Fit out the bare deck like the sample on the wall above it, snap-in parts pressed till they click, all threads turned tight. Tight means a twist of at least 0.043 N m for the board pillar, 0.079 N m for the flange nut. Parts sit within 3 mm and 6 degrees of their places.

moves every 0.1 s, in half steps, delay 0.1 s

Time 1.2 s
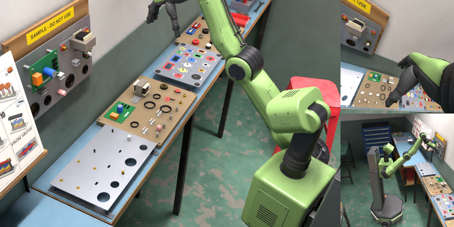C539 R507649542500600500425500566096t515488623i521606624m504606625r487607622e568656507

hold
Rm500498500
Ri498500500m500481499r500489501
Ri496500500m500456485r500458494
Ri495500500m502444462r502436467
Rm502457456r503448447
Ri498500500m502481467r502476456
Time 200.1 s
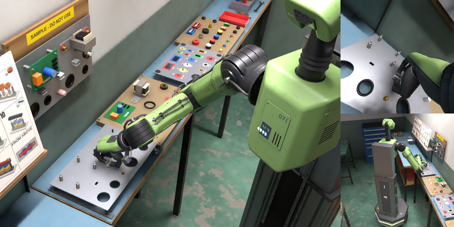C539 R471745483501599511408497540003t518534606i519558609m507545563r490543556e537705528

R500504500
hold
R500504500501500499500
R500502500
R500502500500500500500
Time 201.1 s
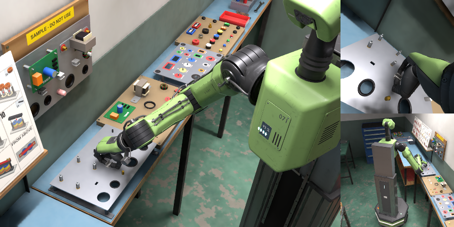C539 R471747483503599511409498541003t518534606i518558608m507545563r490543556e537706528

R501514501499502499500
R500516503
R500518503t504525483i506475481
R500520503
R500522503500502497500
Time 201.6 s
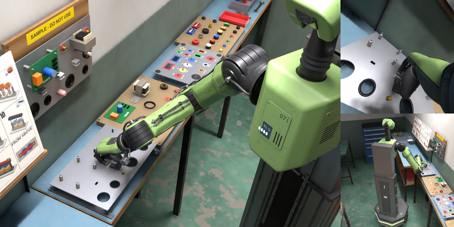C539 R471748483503600510409498542003t517534605i518560608m507545563r490543556e538707527

R499522504
R497522503500500497500t504523486i506473483
hold
hold
R497514503
R497508503501500499500
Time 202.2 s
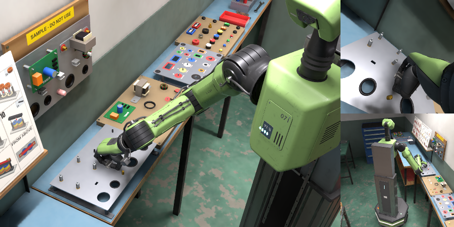C539 R471748483503600509409499542002t517535604i518561607m507545563r490543556e538707527

R497504503
R497498503501502499500
R499498501
R499498501500500500500t504525483i506474481
hold
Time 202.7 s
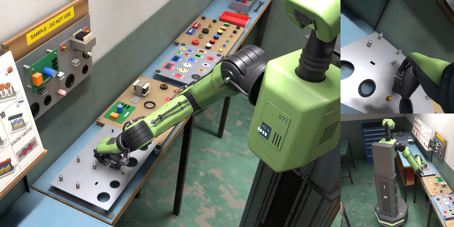C539 R471747483503599510410499543002t517534606i518559609m507545563r490543556e537707527

R500498500
hold
hold
R497500500
R496502499
R496502499
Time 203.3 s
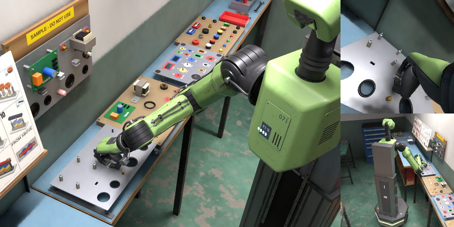C539 R471747483503599510410498543002t517534607i518558609m507545563r490543556e537706527

hold
hold
R497500500500502500500t502514492i503486491
Rt501500500i500499500
Rt500498500i500501500
Rt500497500i500503500
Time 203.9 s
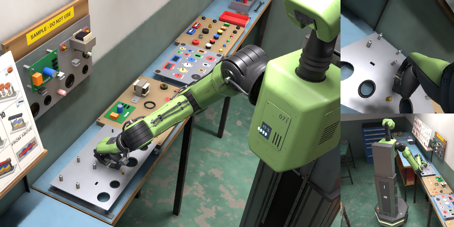C539 R471747483503599510410498543003t517534607i518558609m507545563r490543556e537707527

Rt500496501i500504500
Rt500493499i499509499m500499503r500499502
R500500500t500492500i499507499m500500506r500498506
R501496501500502500500t500497499m500498507r500497507
R500482503500514500500t500501500i500501499m500500506r500498507
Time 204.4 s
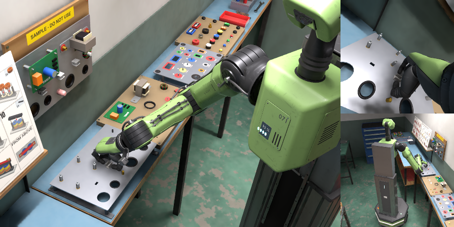C539 R470747483503599510410498544016t517525607i517567608m507544567r490542560e537707527

R497466503500524503500m500500505
R494462506499526507500
R492466511496524510500m500500503r500500501
R494480509497516509500r500500501
hold
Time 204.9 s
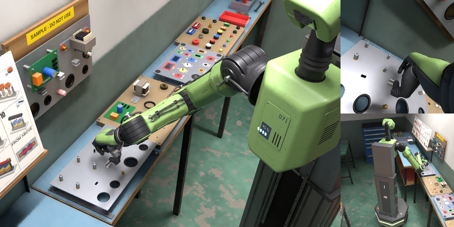C539 R469739485499600508421495561014t517527607i517567608m507543574r490540565e533706525

hold
R500500500
hold
B500500494
B500500482
B500500468
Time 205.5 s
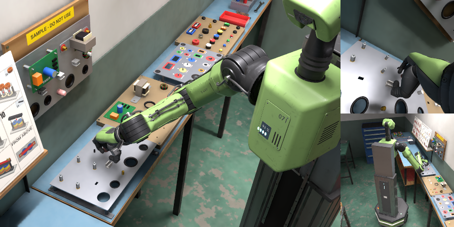C539 R469739487499600508422494563013t517527607i517567608m507543574r490540566e533706526

R501500501 B500500455
B500500445
R501500501 B500500437
B500500431
B500500427
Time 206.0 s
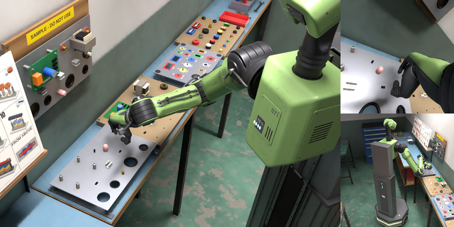C539 R478739512501600508436494577013t517527607i517567608m507543574r490540566e547705537

B500500426
B500500426
B500500429
B500500434
B500500442
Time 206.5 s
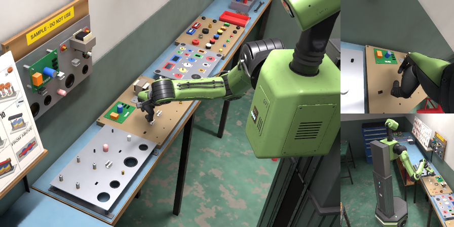C539 R499739543503600507460494591013t517527607i517567608m507543574r490540566e572705549

B500500452
B500500464
B500500475
B500500488
R499498499
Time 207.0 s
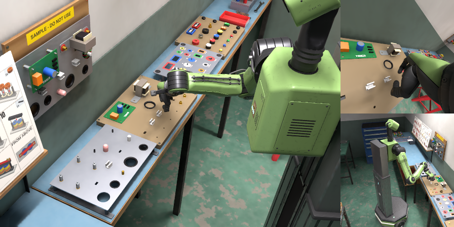C539 R514739557504600507474494596013t517527607i517567608m507543574r490540566e588705552

hold
R499500499
hold
hold
R485500516499516504500t500498500i500502500
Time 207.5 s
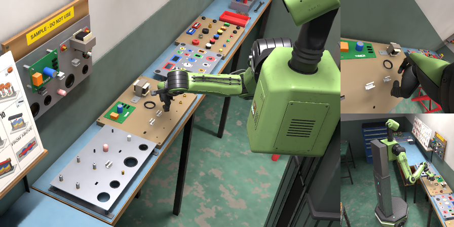C539 R513739557504600507473495596013t517527607i517567608m507543574r490540566e588706552

R468502536499534507500t499490501i499510500
R452508551496550507500t498487503i498513503
R447514560494560509500
R458524551493552504500
R475528537494536500500
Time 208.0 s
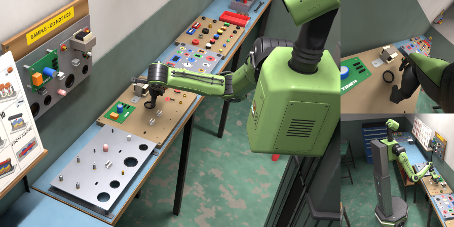C539 R502742569500600502514498599032t516515609i516580610m507543574r490540566e574707549

R492518520497518500500t500499500
R499504507500506500500
hold
hold
hold
hold
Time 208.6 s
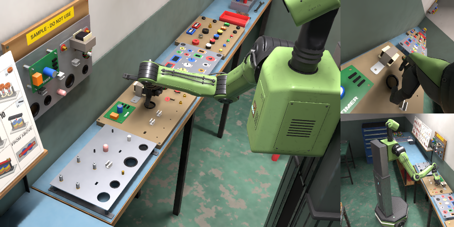C539 R500745572500600500526500597033t515513609i515580611m507543574r490540566e567708547

hold
hold
R501512499500488500500
R500526497500476500500
R500528497500474500500
R500526497500478500500
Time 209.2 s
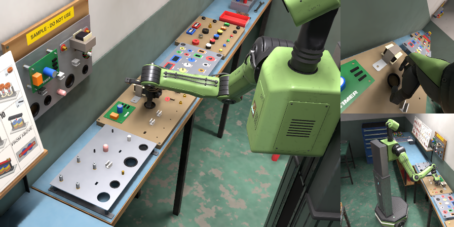C539 R501748572500600500515500599033t515513609i515581611m507543574r490540566e570708548

R500522497501482501500
R500518497501486501500
R499510499500492500500
hold
hold
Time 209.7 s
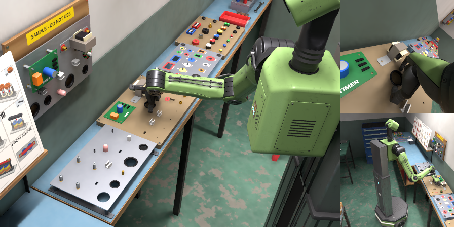C539 R501752572500600500502500600033t516514609i515581610m507543574r490540566e575709548

Rt500504498i501495498
Rt501505498i501494498
Rt501505498
Ri500501500
Rt501505499
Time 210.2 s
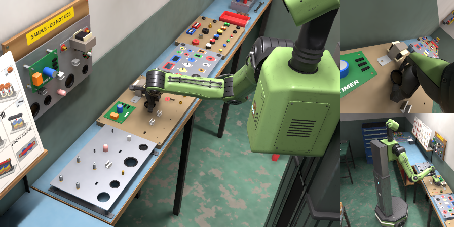C539 R501753572500600500502500600027t516518607i516578608m507543574r490540566e575709548

hold
hold
hold
hold
Rt499498500i500499500
Ri500497500m500500498r500500499
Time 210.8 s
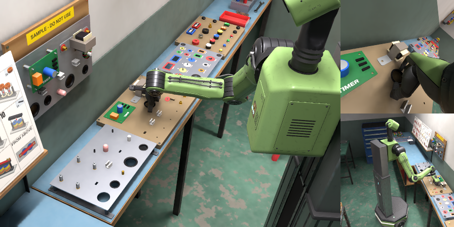C539 R501753572500600500501500600024t517522606i516579608m507543574r490540566e575709548

Rm500500497r500500497
hold
Rm500500497r500500497
Rr500501498
Rm500500498
hold
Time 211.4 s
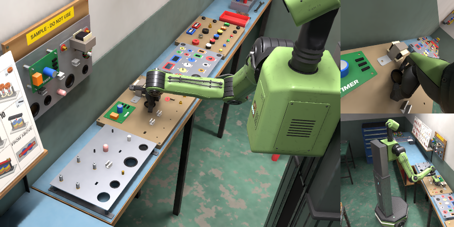C539 R501753572500600500502500600026t516520606i516578608m507544570r490541562e575709548

hold
R500494497500506500500
R499486496500510500500i500499500
R496480487499506499500t500501500i500499500
R491478475497496497500m500500501r500500501
R486480449493474496500
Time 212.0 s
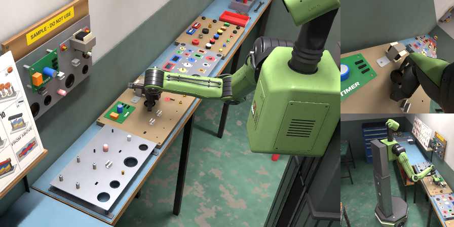C539 R500750571500600500506500600025t516520606i516577608m507543569r490541562e573709547

R477482424490452493500
R471482407490438493500
R468480398490432496500
R467482394491432497500
R467482394493434499500
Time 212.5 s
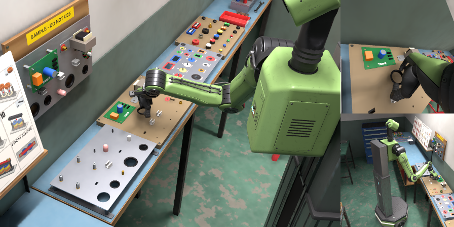C539 R494745550507600494462508592025t516520606i516576608m507543570r490541562e572714539

R468482390493434501500
R468482387496434504500
R470480391497436506500
R470482397499442507500
R477486418500454506500
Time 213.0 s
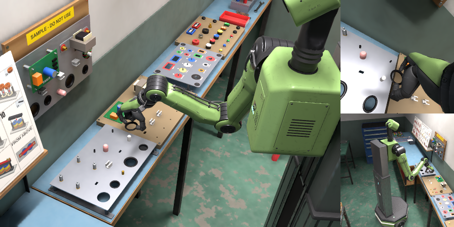C539 R485739521509599495415510552024t516520606i516576608m507543570r490541562e568721521

R484490442499468504500
R493496468500484503500
hold
hold
hold
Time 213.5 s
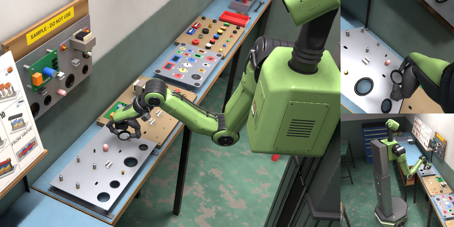C539 R481737508507600497404507528024t516520606i516576608m507543570r490541562e565723510

hold
hold
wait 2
B500500504
R501500499500500500500 B500500518
B500500536
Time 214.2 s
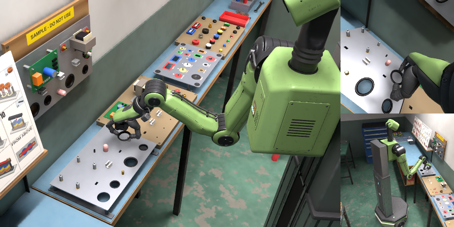C539 R481737507507600497404507528024t516520606i516576608m507543570r490541562e565723510

B500500552
R497500497 B500500559
B500500561
B500500554
B500500541
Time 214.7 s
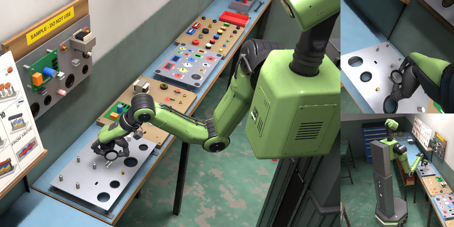C539 R473737481507600498401507508024t516520606i516576608m507543570r490541562e555723502

R501500501 B500500523
hold
R501500501
R501500501
hold
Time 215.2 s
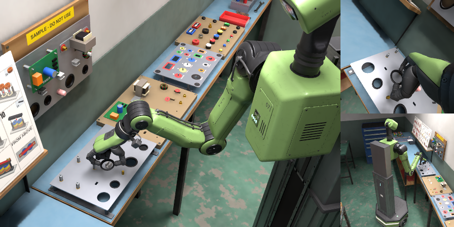C539 R471737474507600499400507502024t516520606i516576608m507543570r490541562e551723498

hold
R500500475501484504500
R500500449504464507500
R501508422504452510500
R499518407503450511500
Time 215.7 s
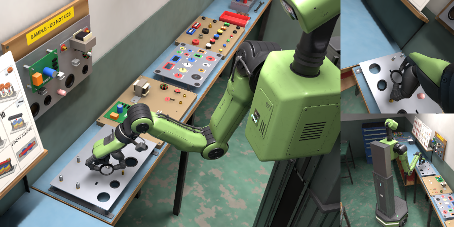C539 R471737467503600502401504484024t516520606i516576608m507543570r490541562e553724494

R500530421499466507500
R500536446494486500500
R501524473
R503508491497500500500
hold
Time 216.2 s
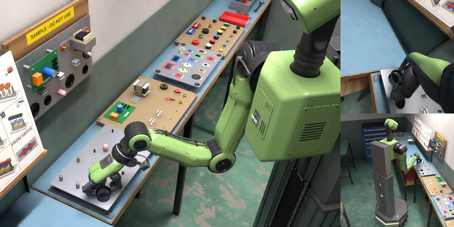C539 R471744452500600501407500464024t516520606i516576608m507543570r490541562e557724480

hold
R499500499
hold
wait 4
R500498500
hold
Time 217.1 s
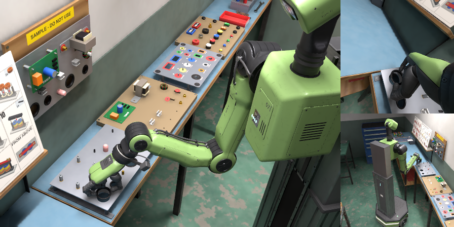C539 R471744452500600500407500464024t516520606i516576608m507543570r490541562e557725480

hold
hold
R499502501496506499500
R499506501493512499500
R501510501490514499500
R501510501490514499500
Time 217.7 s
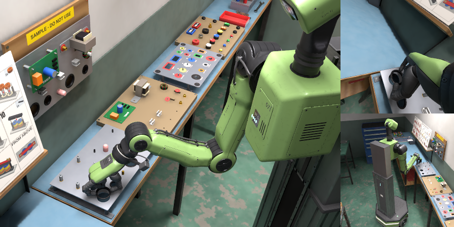C539 R471745452500600497405499469024t516520606i516576608m507543570r490541562e558725481

R501510501493512499500
R501512501494508500500
R501510501497504500500
R501506501
R499502501
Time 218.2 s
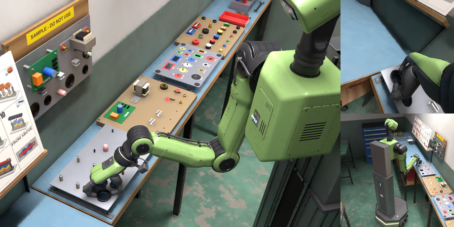C539 R471747452500600491403498478024t516520606i516576608m507543570r490541562e560725482

R497500500
hold
R500500497
hold
R503498497
hold
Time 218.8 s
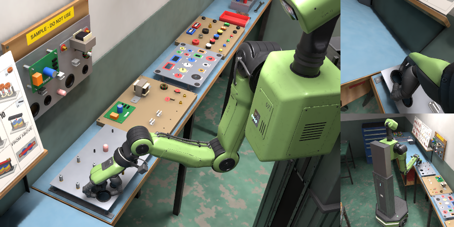C539 R471748452500600491403498478024t516520606i516576608m507543570r490541562e560725482

R501500501
hold
R499500501
hold
hold
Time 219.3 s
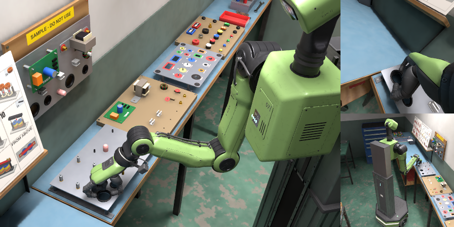C539 R471748452500600491403498478024t516520606i516576608m507543570r490541562e560725482

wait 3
Rt499498500i500502500
Ri500503500
hold
Rt501498501i500501500m500500501r500500501
Rt501497501m500500503r500499502
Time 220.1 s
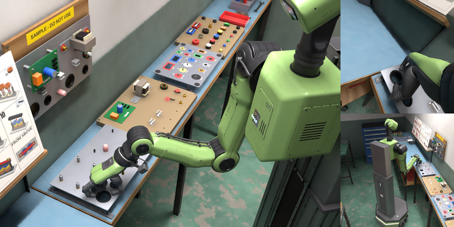C539 R471748452500600491403498478027t515519606i516579608m507543570r490541563e560725482

Rr500499503
R500500500503496500500
R500496500508488500500m500500501
R499494499513482501500
R496492496511482503500
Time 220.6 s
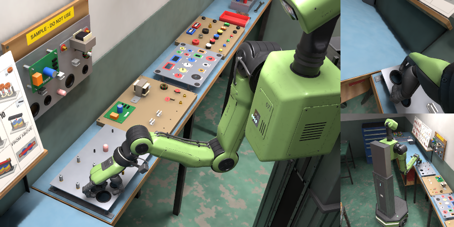C539 R471747452501600495404499472030t516516607i516579608m507543573r490540566e559725482

R496494496507488501500
hold
Rm500500501
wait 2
Rt501507499i501491500
Rt500503500i500497499
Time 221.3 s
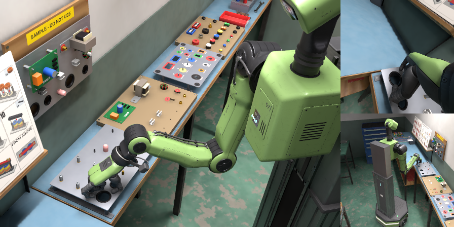C539 R470746452500600500406500465030t516516607i516579608m507543574r490540566e557725481

Rt501512497i502488496m500500497r500500498
Rt500503500i500495500m499500500r500500501
Rt500502500r500500501
hold
Rt500501500
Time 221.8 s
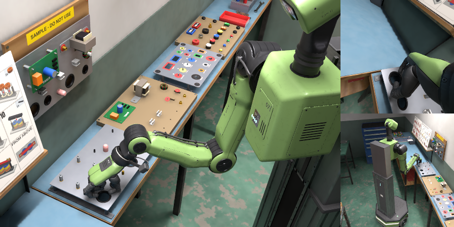C539 R470746452500600500406500465017t517523607i517569608m506543574r490540566e557725481

Rt501508497i502490496m500500498r500500498
Rt500501500i500499500m501500500r500500499
Ri500502500r500500501
Rt500497501i499505502r500500501
hold
hold
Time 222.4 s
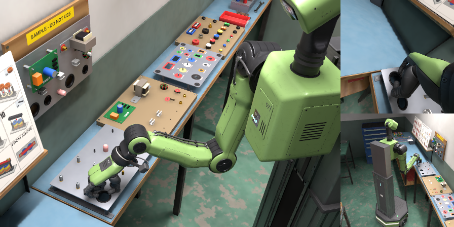C539 R470746452500600500406500465015t517525606i517568608m507543574r490540566e557725481

hold
R500504500
R500512500
R500516500
R500514500
R503518500i500501501
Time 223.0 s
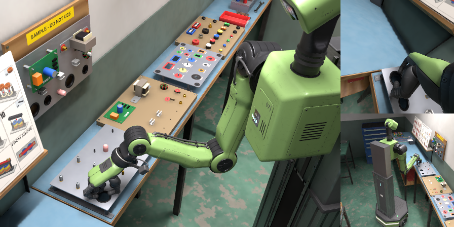C539 R470748452499600500406499465015t517525606i517568607m507543574r490540566e558725481

R503522500t500500501
R503526500
R501530501
R501532501501500496500
Rt501501501
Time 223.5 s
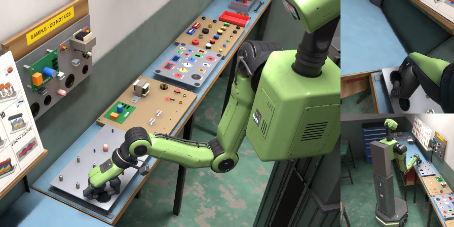C539 R470748451498600499406498466015t517526605i517568606m507543574r490540566e558725481

R501524501t501503501i500497501m500500498r500500498
R501516501t501505500i500495500m500500497r500500497
R501508501m500500497
R503500500m500500497r500500497
R503498500t500500501i500499501m500500497r500500497
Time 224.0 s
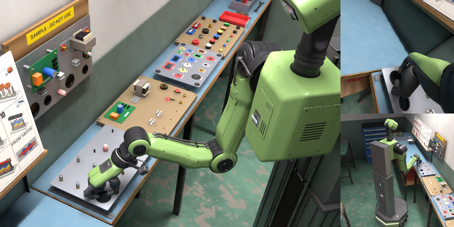C539 R470748452500600500406500465009t517530604i518565606m507543571r490540563e558725481

R501498499t500495502i499505502m499500504r500500503
R500498500
Ri499506502
hold
hold
hold
